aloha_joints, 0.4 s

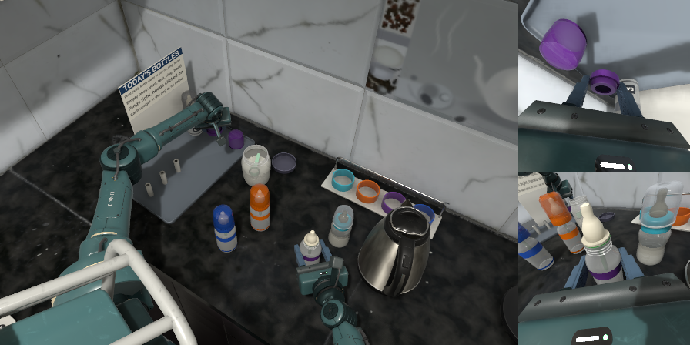R joints 76 7 -100 78 133 -2 125, 501 217 69, 25 93 -26, 97 -26 0, 54. L joints 79 74 -83 53 66 -67 56, 461 745 57, 17 47 -87, -95 32 -1, 51. Torso joints 355. Base. Camera 167 -205 998, 27 58 -77, 89 -45 -2
[1.382, 1.288, -1.453, 0.923, 1.147, -1.163, 0.985, 0.46, 1.327, 0.130, -1.750, 1.370, 2.329, -0.029, 2.177, 0.49, 0.355, 0.000, 0.000, 0.000]

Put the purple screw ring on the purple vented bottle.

[1.447, 1.479, -1.384, 1.414, 1.116, -1.334, 1.019, 0.39, 1.327, 0.130, -1.751, 1.370, 2.329, -0.029, 2.177, 0.42, 0.355, 0.000, 0.000, 0.000]
